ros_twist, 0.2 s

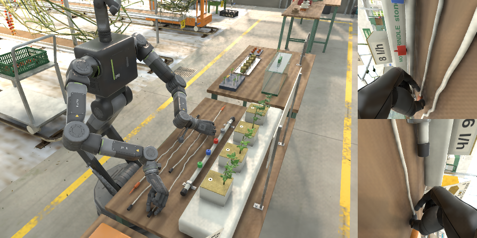R 525 -454 12, -1 -77 -64, 100 -1 -1, 10, tips 15 29 125, 15 64 125, 6 44 74, -10 40 66, -22 39 60. L 529 136 12, 1 77 -63, -100 2 0, 9, tips 14 -29 125, 15 -63 125, 6 -44 74, -10 -40 66, -22 -39 60. Base. Camera 953 -1012 917, -40 73 -56, 88 47 -1

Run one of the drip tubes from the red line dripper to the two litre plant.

right_twist: {linear: {x: 0.000, y: 0.000, z: 0.000}, angular: {x: 0.00, y: 0.00, z: 0.00}}
right_gripper: {position: 0.004}
right_thumb: {thumb_x: -0.004, thumb_y: 0.034, thumb_z: -0.002}
right_index: {index_x: 0.000, index_y: -0.030, index_z: -0.002}
right_middle: {middle_x: 0.000, middle_y: 0.000, middle_z: 0.000}
right_ring: {ring_x: 0.000, ring_y: 0.000, ring_z: 0.000}
right_little: {little_x: 0.000, little_y: 0.000, little_z: 0.000}
left_twist: {linear: {x: 0.000, y: 0.000, z: 0.000}, angular: {x: 0.00, y: 0.00, z: 0.00}}
left_gripper: {position: 0.005}
left_thumb: {thumb_x: -0.002, thumb_y: -0.030, thumb_z: 0.002}
left_index: {index_x: -0.001, index_y: 0.027, index_z: -0.003}
left_middle: {middle_x: 0.000, middle_y: 0.000, middle_z: 0.000}
left_ring: {ring_x: 0.000, ring_y: 0.000, ring_z: 0.000}
left_little: {little_x: 0.000, little_y: 0.000, little_z: 0.000}
cmd_vel: {linear: {x: 0.000, y: 0.000}, angular: {z: 0.00}}
